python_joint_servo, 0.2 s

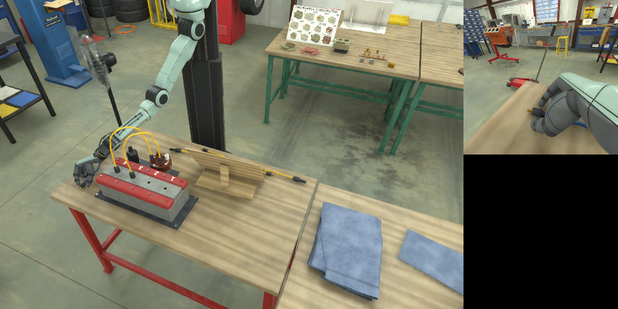R joints 33 43 36 -37 -38 103, 741 -492 12, 60 -11 -79, -19 -98 -1, 19, tips 20 30 149, 20 83 150, 8 52 89, -13 48 80. Torso joints 669. Base. Camera 1749 381 1186, -73 -8 -67, -9 100 -2
arm.servo_j([0.573, 0.749, 0.628, -0.648, -0.665, 1.790])
arm.gripper.move(0.019)
arm.move_thumb(0.020, 0.030, 0.149)
arm.move_index(0.020, 0.083, 0.150)
arm.move_middle(0.008, 0.052, 0.089)
arm.move_ring(-0.013, 0.048, 0.080)
torso.move(0.669)
base.move(0.000, 0.000, 0.000)

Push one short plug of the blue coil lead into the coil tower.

arm.servo_j([0.571, 0.772, 0.571, -0.679, -0.639, 1.828])
arm.move_thumb(0.019, 0.030, 0.149)
arm.move_middle(0.007, 0.053, 0.089)
